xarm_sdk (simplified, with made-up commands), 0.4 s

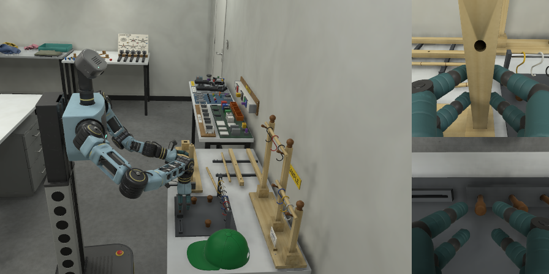R 472 -221 61, 0 0 -100, 10 100 0, 26, tips 19 -21 131, 19 21 131, -19 21 131, -19 -21 131. L 534 -4 176, 95 -8 -32, -8 -100 -1, 17, tips 19 16 129, 19 -17 131, -19 -16 130, -19 16 130. Base. Camera 252 -1598 1060, 20 89 -42, 98 -20 5
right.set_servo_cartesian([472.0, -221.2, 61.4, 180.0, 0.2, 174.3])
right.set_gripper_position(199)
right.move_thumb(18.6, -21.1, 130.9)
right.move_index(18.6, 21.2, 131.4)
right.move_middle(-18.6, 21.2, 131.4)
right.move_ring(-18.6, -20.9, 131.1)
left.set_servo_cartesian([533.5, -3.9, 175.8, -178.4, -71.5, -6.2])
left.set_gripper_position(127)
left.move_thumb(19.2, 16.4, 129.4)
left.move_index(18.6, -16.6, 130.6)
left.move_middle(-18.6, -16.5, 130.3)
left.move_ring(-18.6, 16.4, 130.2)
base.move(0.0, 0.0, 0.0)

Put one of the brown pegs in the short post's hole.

right.set_servo_cartesian([472.6, -221.0, 60.8, 180.0, 0.1, 174.3])
right.set_gripper_position(197)
right.move_thumb(18.6, -21.1, 130.2)
right.move_index(18.6, 21.5, 131.4)
right.move_middle(-18.6, 21.5, 131.4)
right.move_ring(-18.6, -21.5, 131.4)
left.set_servo_cartesian([533.7, -3.7, 156.3, -178.1, -71.2, -6.7])
left.set_gripper_position(16)
left.move_thumb(18.8, -11.4, 113.6)
left.move_index(18.6, 26.7, 98.1)
left.move_middle(-18.6, 25.6, 99.3)
left.move_ring(-18.6, -25.8, 99.7)
